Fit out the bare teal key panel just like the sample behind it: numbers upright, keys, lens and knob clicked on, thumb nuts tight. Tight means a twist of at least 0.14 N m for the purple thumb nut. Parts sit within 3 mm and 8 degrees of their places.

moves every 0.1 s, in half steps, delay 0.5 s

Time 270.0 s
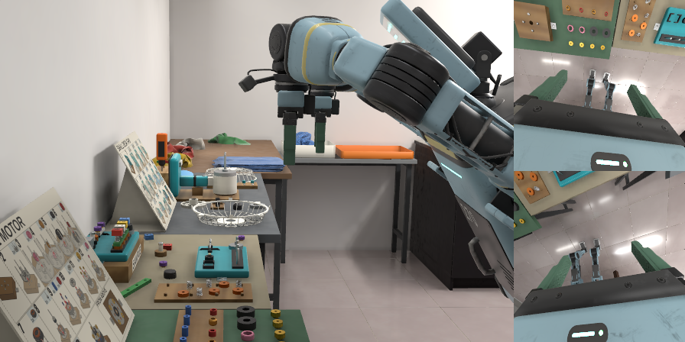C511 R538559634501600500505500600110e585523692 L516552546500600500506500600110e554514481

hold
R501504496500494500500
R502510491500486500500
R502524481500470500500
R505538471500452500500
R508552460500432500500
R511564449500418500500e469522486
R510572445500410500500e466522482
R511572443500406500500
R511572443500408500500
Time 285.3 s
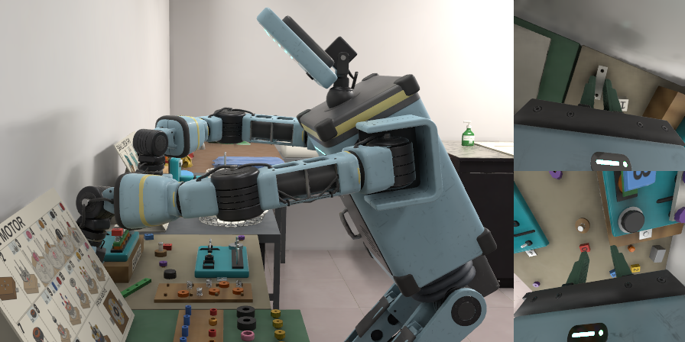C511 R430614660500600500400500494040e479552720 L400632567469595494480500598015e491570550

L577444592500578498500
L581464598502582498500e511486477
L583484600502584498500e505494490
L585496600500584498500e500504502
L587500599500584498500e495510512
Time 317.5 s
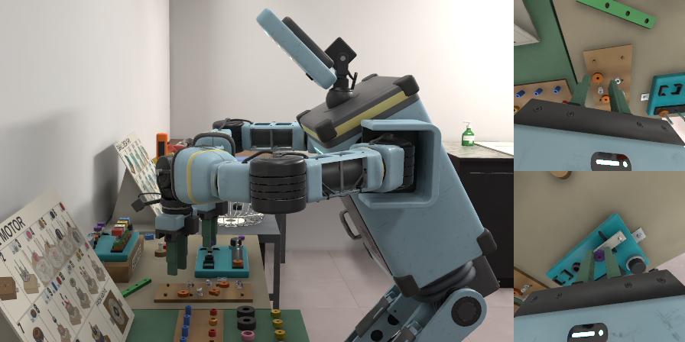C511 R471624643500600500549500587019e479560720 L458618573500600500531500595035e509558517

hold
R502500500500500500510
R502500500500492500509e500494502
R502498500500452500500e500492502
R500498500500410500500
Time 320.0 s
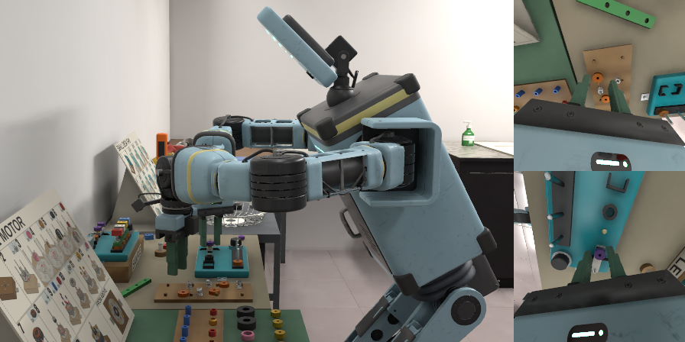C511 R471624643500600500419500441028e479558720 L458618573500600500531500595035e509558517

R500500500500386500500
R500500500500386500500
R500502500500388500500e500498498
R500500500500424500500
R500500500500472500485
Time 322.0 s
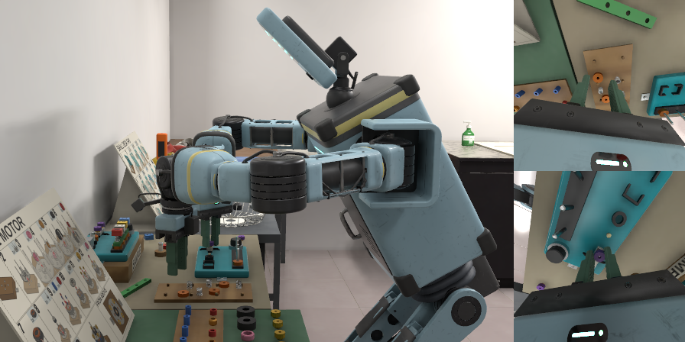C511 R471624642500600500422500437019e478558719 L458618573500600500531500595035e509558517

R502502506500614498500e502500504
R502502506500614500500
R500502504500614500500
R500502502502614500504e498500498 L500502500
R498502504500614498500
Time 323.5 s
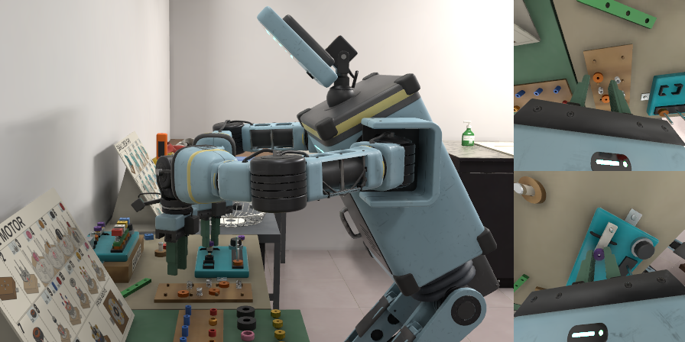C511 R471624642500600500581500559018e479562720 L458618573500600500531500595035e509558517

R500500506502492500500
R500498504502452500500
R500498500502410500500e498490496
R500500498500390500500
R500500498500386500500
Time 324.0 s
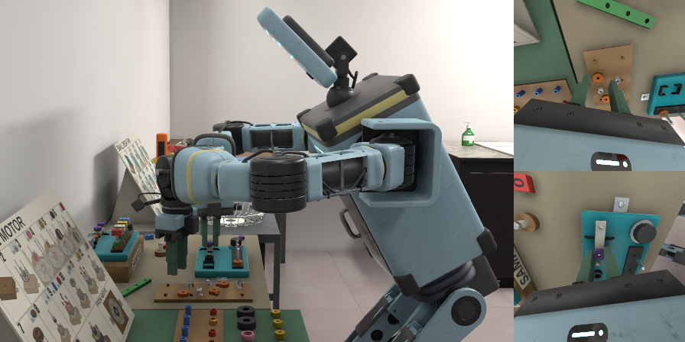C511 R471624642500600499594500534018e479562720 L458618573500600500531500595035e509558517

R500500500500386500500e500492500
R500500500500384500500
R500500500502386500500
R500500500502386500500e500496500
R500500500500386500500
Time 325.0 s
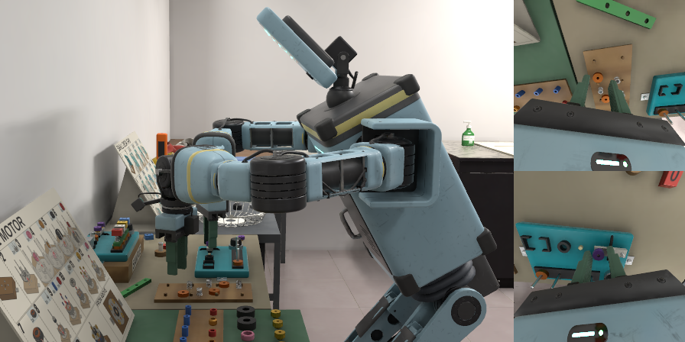C511 R471624643500600500452500588028e479560720 L458617573500600500531500595035e509558517

R500500500500386500500
R500500500500386500500
R500500500502386500500e500494500
R500500500502386502500
R500500500500386500500
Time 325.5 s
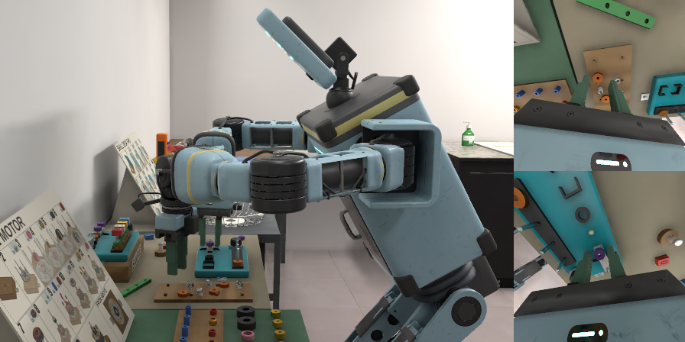C511 R471624643500600500400500501028e479559720 L458617573500600500531500595035e509558517

R500500500500386500500e500496500
R498500500500386500500
R500500500500384500500
R500500500500384500500e500494500
R500498500500386500500
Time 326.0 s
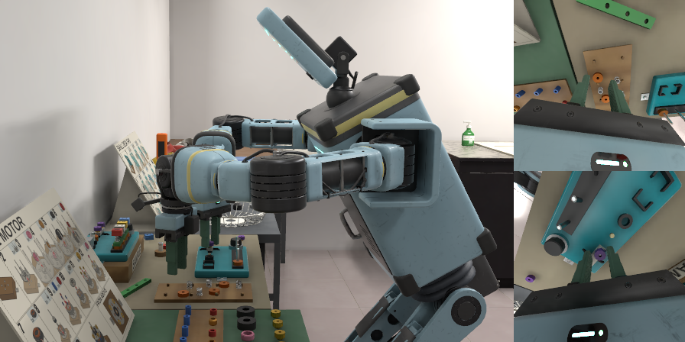C511 R471624643500600500451500413028e478557719 L458617573500600500531500595035e509558517

R500498500500390500500
R500502500500424500500
R500504500500472500485
R500502500500532500500e500496498
R500500500500584500500
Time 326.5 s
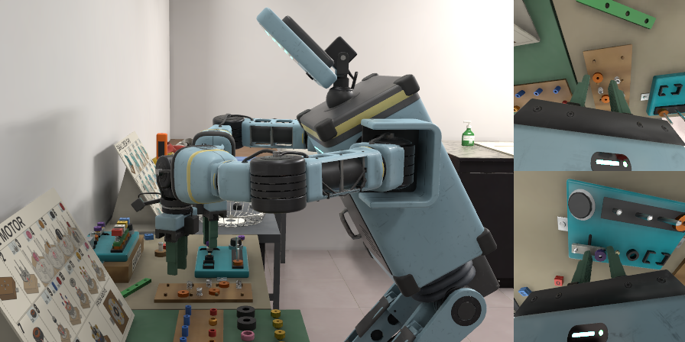C511 R471624643500600500553500415028e478557720 L458618573500600500531500595035e509558517

R498500500500608500500
R498500502500614500493e500500500
R498500502500614502504
R498500502500614502500
R498500504500616500500e500502500
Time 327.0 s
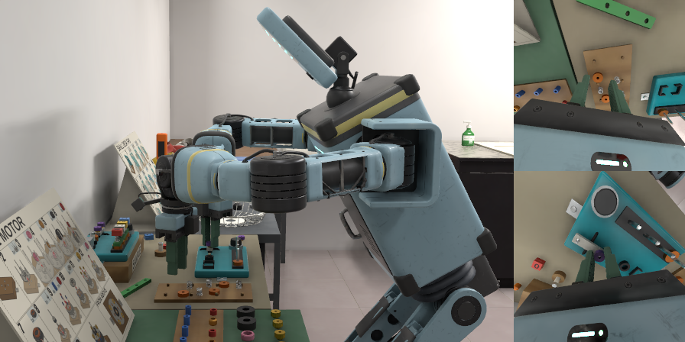C511 R471624643500600500572499431019e478557720 L458617573500600500531500595035e509558517

R498500504500616500500
R498500504500614500500
R498500504500614500500e500502500
R498500504500614500500
R500500506500614498500e500500498
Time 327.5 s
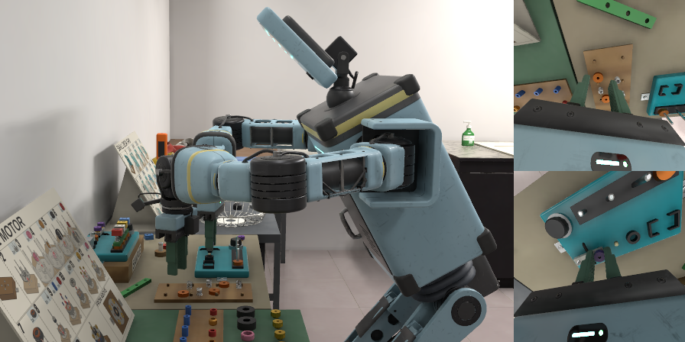C511 R472624643500600500475499403019e478558720 L458618573500600500531500595035e509558517

R500502506500616498500
R500502506500616500500
R500502506502614500500e500502500
R502502506500614498500
R502502506500614498500
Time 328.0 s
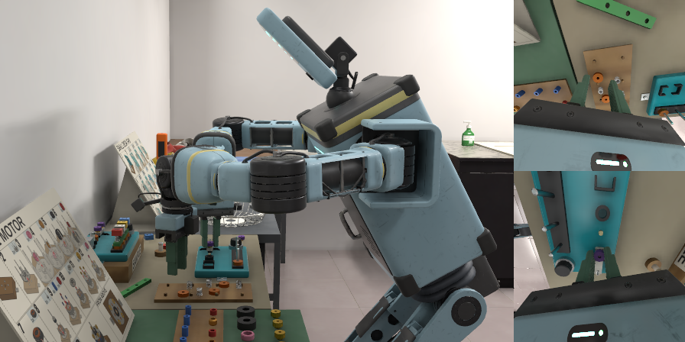C511 R471624642500600499403499475018e478559720 L458618573500600500531500595035e509558517

R502502506500614498500e500502498
R502502506500614498500
R502502504500614498500
R502502504500616498500e502506504
R502502504500616498500
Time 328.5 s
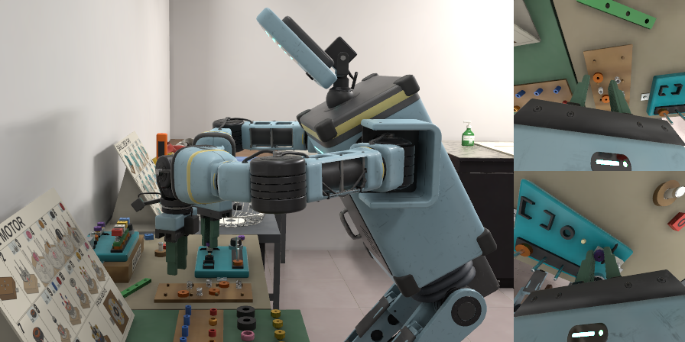C511 R471624643499600499431500573018e479560720 L458618573500600500531500595035e509558517

R502502504500614500500
R502502504500614500500e500506502
R502502504500614498500
R502502502500584498500
R502502502500540500500
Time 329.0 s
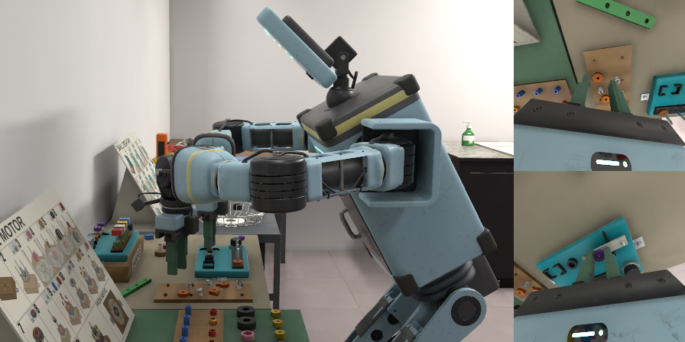C511 R471624643500600500531501595018e479561720 L458617573500600500531500595035e509558517

hold
hold
R502502502500498500510
R502500502
R500498502500492500500
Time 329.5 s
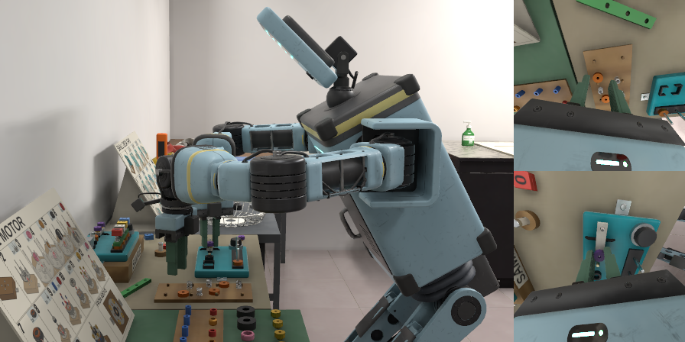C511 R471624643500600500594500535018e479563720 L458618573500600500531500595035e509558517

R500498500502454500500e498488498
R500498500502412500500
R500500498500392500500
R500498500500388500500e500492500
R500500500502388500500
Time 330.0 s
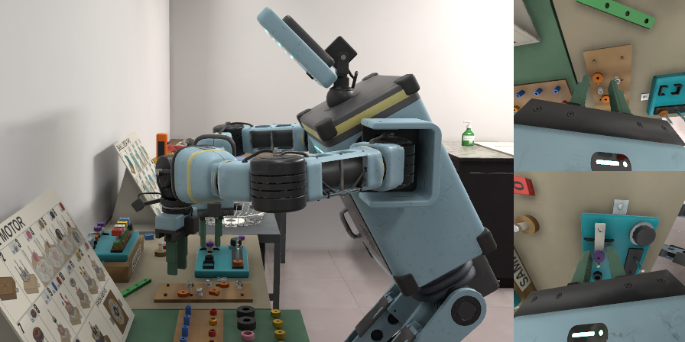C511 R471624643500600500594500534028e479563720 L458617573500600500531500595035e509558517

R500500498500388500500
R500502500500388500500e500496500
R500500502502388500500
R500500500502388500500
R500500500500388500500e500494498
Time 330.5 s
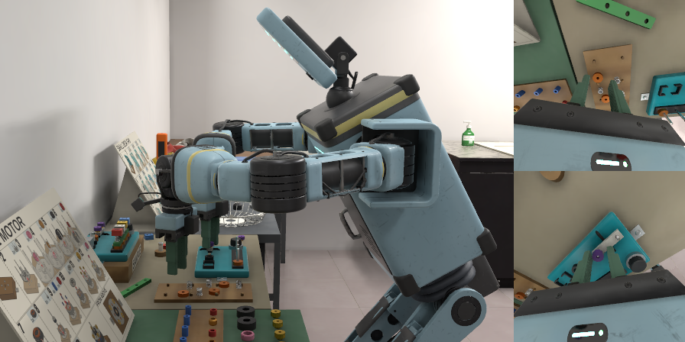C511 R471624643500600500537500593028e479561720 L458617573500600500531500595035e509558517

R500500500500388500500
R500500500502388500500
R500500500502388500500e498494496
R500498500500388500500
R500500500500388500500
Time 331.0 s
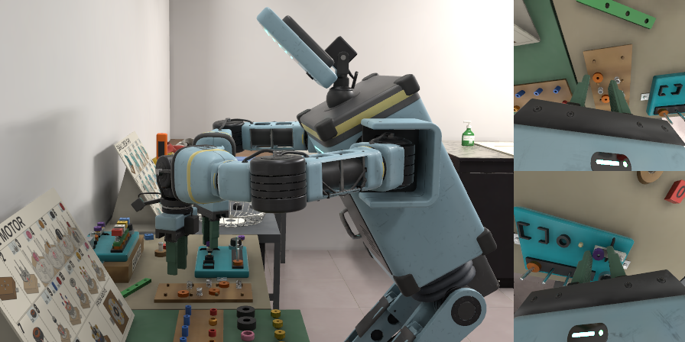C511 R471624643500600500438500578028e479560720 L458617573500600500531500595035e509558517

R500500500500388500500e500494496
R500500500502388500500
R500500500502390500500
R500500500500390500500e500496498
R498500500500388500500
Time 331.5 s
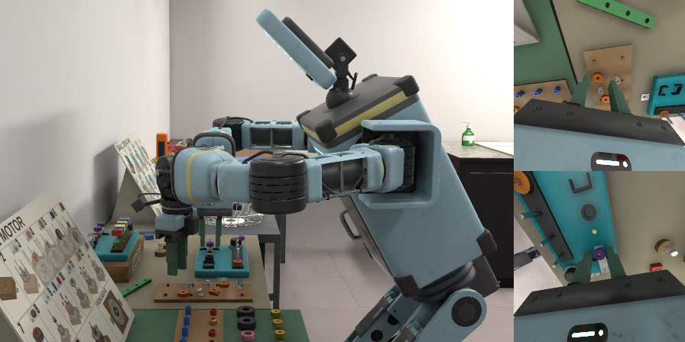C511 R471624643500600500401500486028e478559720 L458618573500600500531500595035e509559517

R498500500500388500500
R500500500500396500500e500496500
R500500500500434500500
R500500500500484500472
R500502500500544500500
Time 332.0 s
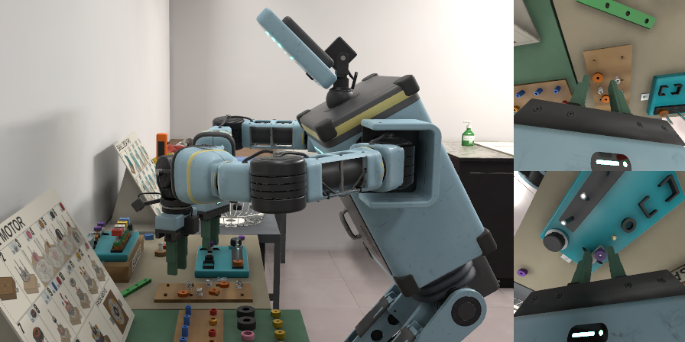C511 R471624643500600500462500408028e478558720 L458617573500600500531500595035e509558517

R500500500500592500500
R500500504500614500500e500500500
R500500504500618500500
R500500504500616500500
R500500504500616500500e500502502
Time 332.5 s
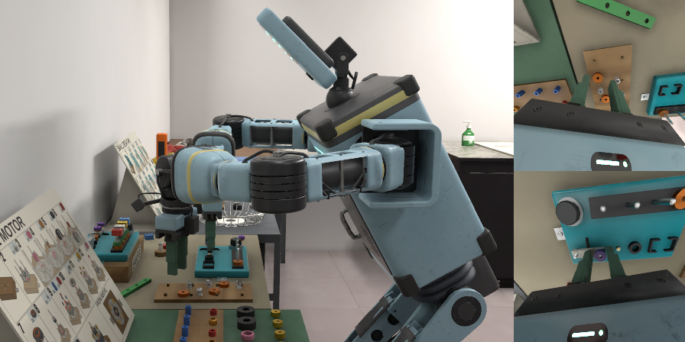C511 R471624643500600500515500401021e478557719 L458618573500600500531500595035e509558517

R500500504500618500500
R500500504500618500500
R500500506500618500500e502502504
R500502506500618500500
R500502506500616500500e500500498
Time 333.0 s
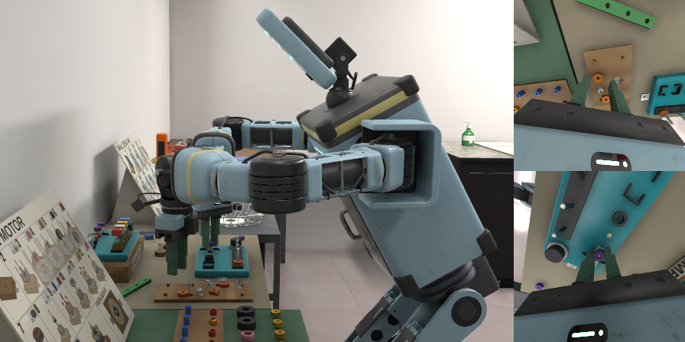C511 R471624643500600500423500436019e478558720 L458618573500600500531500595035e509558517

R500502506500616498500
R502502506500618498500
R502502504500616498500e500502498
R502502504500598498500
R502502504500580498500
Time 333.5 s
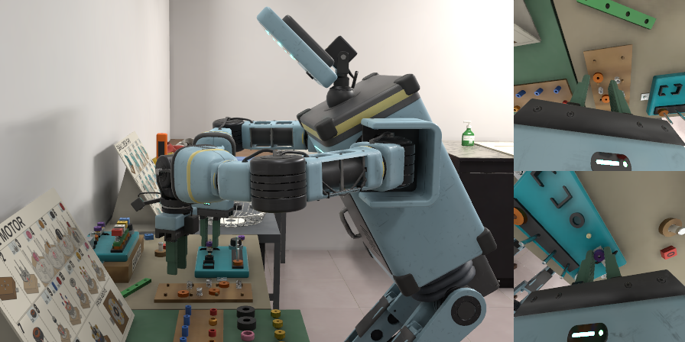C511 R471624643499600499408500538019e479559720 L458617573500600500531500595035e509558517

R502502504500572498500
R502502504500572500500
R502502504500570500500
R502502504500570500500e500498500
R502502504500570498500
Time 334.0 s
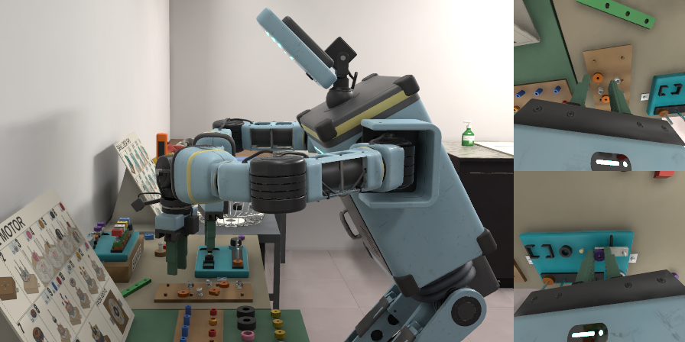C511 R471624643500600500480500598019e479560720 L458618573500600500531500595035e509558517

R502502504500572498500
R502502504500572500500
R502502504500568500500
R500500500500476500500
hold
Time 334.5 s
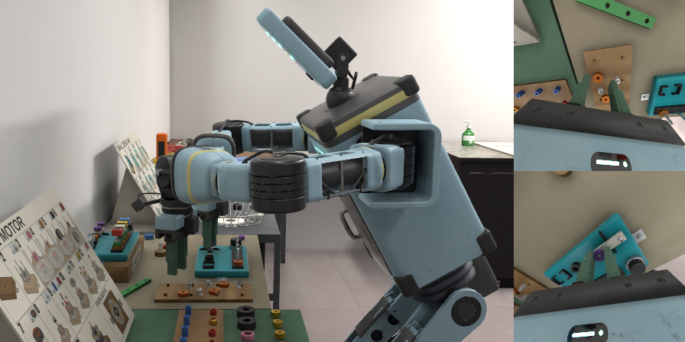C511 R471624643500600500544500590019e479561720 L458618573500600500531500595035e509558517

hold
hold
hold
R502500500500516500500e500496502
R502500500500528500500
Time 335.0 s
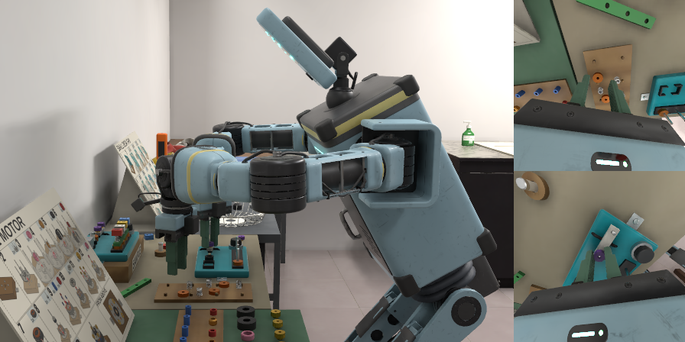C511 R471624643500600500563501577019e479563720 L458618573500600500531500595035e509558517

R502500500500522500500
hold
hold
L510506497
L518514493
L516528493
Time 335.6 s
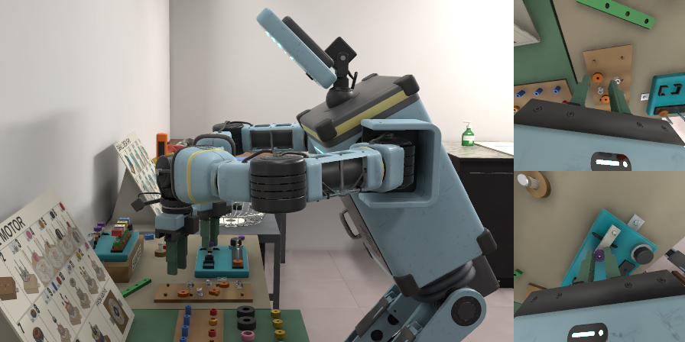C511 R471624643500600500569500572018e479562720 L458617573500600500531500595035e509558517

L510538495
L506544498
L504542498
L502532500
R500500500500502500510 L500520500500500500477
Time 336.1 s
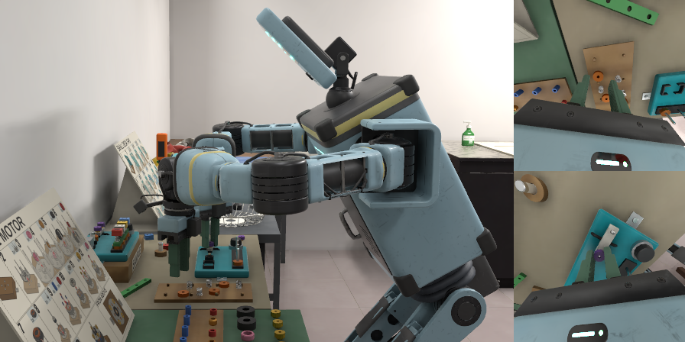C511 R471624643499600500572500570018e479562720 L460619573500600500531500595035e510559516

hold
L500500500
hold
hold
hold
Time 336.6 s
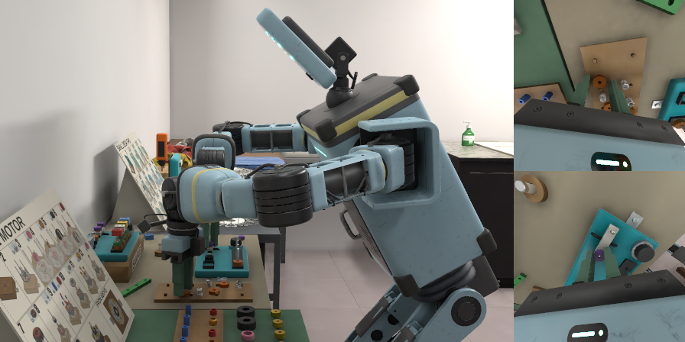C511 R471624643499600500572501570018e479562720 L461629572500600500531500595035e511564515

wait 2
R500488500 L500486500
R500476500500498500500 L502470504500502500500
R496468502500494500500 L509446518500512500500
R490470505500488500497 L518432533500524500500e490464507
R475482511500470498500e500484506 L531436560500540500500
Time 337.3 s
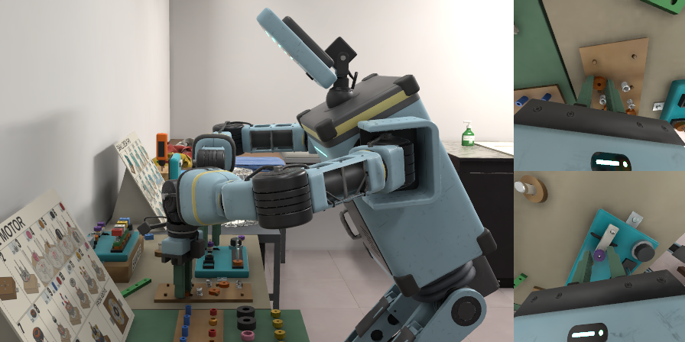C511 R471624643499600500572501569028e479563720 L461630572500600500531500595023e511564515

R457494518500452498500e503490510 L547456584500556498500
R439500523500434500500e502496508 L553478597500564498500
R429502528500420500500e502498508 L553494601500568500500
R425502530500414500500 L556502603500568500500
R425498530500414502500 L555500601502568500500
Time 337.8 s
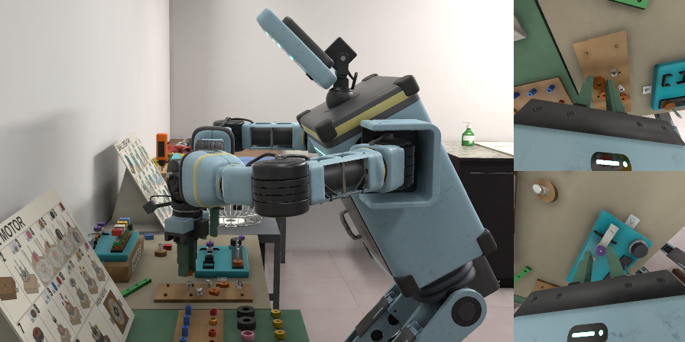C511 R470618643500600500567500574025e479560721 L464618577499600500543501590023e510559516

R425500530502414502500 L551500593502564500500
R425500530502414500500 L545500584500556500500
R425500530500414500500e497496490 L538500570500546500500
R427500530500414502500e495494484 L527502547500532498500
R429498528500416502500e493498476 L518502529500520498500
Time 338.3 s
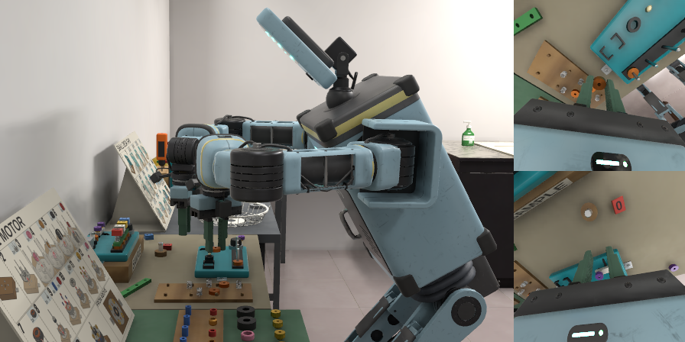C511 R452618650501600499506501600025e479558723 L478614604499600499587501550023e500556529

R429500526500416500500e495502472 L509502516502510500500
R429502528502418500500e494502466
R431502528502420502500e494502462
R435502525500424502500e494504458 L500500498500500500500
R447504521500438502500e494504458
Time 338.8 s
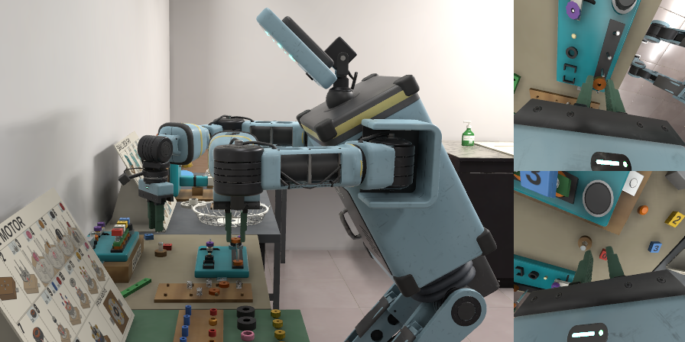C511 R432618658500600500433500574025e479558720 L488614622500600499600500509023e491557545

R465510514500458502500
R478508507500476502500
hold
R498500500502496500500
hold
